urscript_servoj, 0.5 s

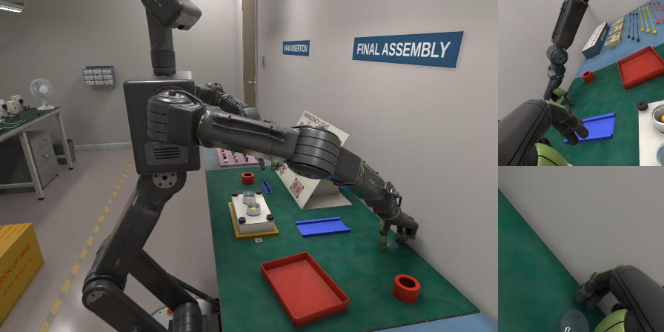R joints 82 32 -121 61 82 -19 27, 644 -234 15, 2 0 -100, 96 29 2, 55, tips 15 11 124, 24 82 126, 6 81 125, -10 40 66, -21 39 59. L joints 69 66 -91 133 68 -26 9, 344 83 159, 4 -32 -95, -45 84 -30, 51, tips 15 -14 125, 24 -80 125, 6 -80 125, -10 -40 66, -22 -39 59. Torso joints 459. Base. Camera 93 -901 564, 17 92 -37, 98 -18 -1
servoj([1.4349, 0.5629, -2.1122, 1.0677, 1.4300, -0.3358, 0.4698]) # right
rq_move(108) # right
set_thumb([0.015, 0.011, 0.124]) # right
set_index([0.024, 0.082, 0.126]) # right
set_middle([0.006, 0.081, 0.125]) # right
set_ring([-0.010, 0.040, 0.066]) # right
set_little([-0.021, 0.039, 0.059]) # right
servoj([1.2042, 1.1501, -1.5901, 2.3240, 1.1854, -0.4613, 0.1638]) # left
rq_move(118) # left
set_thumb([0.015, -0.014, 0.125]) # left
set_index([0.024, -0.080, 0.125]) # left
set_middle([0.006, -0.080, 0.125]) # left
set_ring([-0.010, -0.040, 0.066]) # left
set_little([-0.022, -0.039, 0.059]) # left
set_torso([0.459])
set_base([0.000, 0.000, 0.0000])

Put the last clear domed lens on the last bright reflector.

servoj([1.4367, 0.5657, -2.1123, 1.0727, 1.4252, -0.3390, 0.4720]) # right
rq_move(136) # right
set_thumb([0.015, 0.017, 0.124]) # right
set_index([0.024, 0.077, 0.126]) # right
set_middle([0.006, 0.076, 0.125]) # right
set_ring([-0.010, 0.040, 0.067]) # right
set_little([-0.021, 0.040, 0.059]) # right
servoj([1.2054, 1.1511, -1.5905, 2.3238, 1.1889, -0.4611, 0.1611]) # left
rq_move(76) # left
set_thumb([0.015, -0.006, 0.125]) # left
set_index([0.024, -0.088, 0.125]) # left
set_middle([0.006, -0.089, 0.125]) # left
set_ring([-0.010, -0.040, 0.065]) # left
set_little([-0.021, -0.039, 0.059]) # left
set_base([0.000, 0.000, 0.0001])
